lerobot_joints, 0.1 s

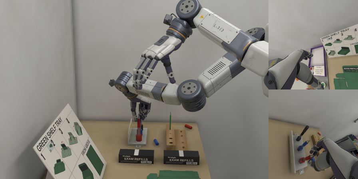R joints 56 -3 71 71 -89 -97 93, 431 -554 128, 0 0 -100, -93 -37 0, 20, tips 15 29 124, 24 64 126, 6 65 125, -10 40 66, -21 39 59. L joints 91 12 -66 83 53 -98 61, 626 -7 451, 0 0 -100, -100 0 0, 96, tips 15 12 123, 21 -106 124, 4 -106 125, -13 -107 122, -28 -104 102. Torso joints 851. Base. Camera 1090 915 718, -38 -88 -27, -92 40 0
{"right_j1.pos": 56.1, "right_j2.pos": -2.7, "right_j3.pos": 70.7, "right_j4.pos": 71.5, "right_j5.pos": -89.5, "right_j6.pos": -96.7, "right_j7.pos": 93.1, "right_grip.pos": 21, "right_thumb_x.pos": 15.2, "right_thumb_y.pos": 29.4, "right_thumb_z.pos": 124.3, "right_index_x.pos": 23.7, "right_index_y.pos": 64.0, "right_index_z.pos": 125.7, "right_middle_x.pos": 6.1, "right_middle_y.pos": 64.5, "right_middle_z.pos": 125.0, "right_ring_x.pos": -9.7, "right_ring_y.pos": 40.4, "right_ring_z.pos": 66.1, "right_little_x.pos": -21.5, "right_little_y.pos": 38.9, "right_little_z.pos": 59.5, "left_j1.pos": 91.4, "left_j2.pos": 11.8, "left_j3.pos": -66.3, "left_j4.pos": 82.8, "left_j5.pos": 53.3, "left_j6.pos": -98.4, "left_j7.pos": 60.8, "left_grip.pos": 100, "left_thumb_x.pos": 15.1, "left_thumb_y.pos": 12.0, "left_thumb_z.pos": 123.1, "left_index_x.pos": 21.1, "left_index_y.pos": -105.7, "left_index_z.pos": 124.2, "left_middle_x.pos": 4.0, "left_middle_y.pos": -106.2, "left_middle_z.pos": 125.3, "left_ring_x.pos": -12.5, "left_ring_y.pos": -106.9, "left_ring_z.pos": 121.6, "left_little_x.pos": -28.1, "left_little_y.pos": -104.4, "left_little_z.pos": 102.2, "t1.pos": 850.8, "forward.pos": 0.0, "left.pos": 0.0, "turn_left.pos": 0.0}

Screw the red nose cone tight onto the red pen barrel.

{"right_j1.pos": 39.0, "right_j2.pos": -5.4, "right_j3.pos": 52.8, "right_j4.pos": 87.7, "right_j5.pos": -69.4, "right_j6.pos": -91.4, "right_j7.pos": 63.5, "right_grip.pos": 21, "right_thumb_x.pos": 15.1, "right_thumb_y.pos": 29.6, "right_thumb_z.pos": 124.3, "right_index_x.pos": 23.5, "right_index_y.pos": 64.9, "right_index_z.pos": 125.7, "right_middle_x.pos": 6.1, "right_middle_y.pos": 64.6, "right_middle_z.pos": 125.0, "right_ring_x.pos": -9.7, "right_ring_y.pos": 40.4, "right_ring_z.pos": 65.3, "right_little_x.pos": -21.3, "right_little_y.pos": 38.9, "right_little_z.pos": 59.5, "left_j1.pos": 91.4, "left_j2.pos": 11.7, "left_j3.pos": -66.4, "left_j4.pos": 82.9, "left_j5.pos": 53.2, "left_j6.pos": -98.4, "left_j7.pos": 60.9, "left_grip.pos": 100, "left_thumb_x.pos": 15.1, "left_thumb_y.pos": 12.0, "left_thumb_z.pos": 123.1, "left_index_x.pos": 21.1, "left_index_y.pos": -105.7, "left_index_z.pos": 124.2, "left_middle_x.pos": 4.0, "left_middle_y.pos": -106.2, "left_middle_z.pos": 125.3, "left_ring_x.pos": -12.5, "left_ring_y.pos": -106.9, "left_ring_z.pos": 121.6, "left_little_x.pos": -28.1, "left_little_y.pos": -104.4, "left_little_z.pos": 102.2, "t1.pos": 851.5, "forward.pos": 0.0, "left.pos": 0.0, "turn_left.pos": 0.0}
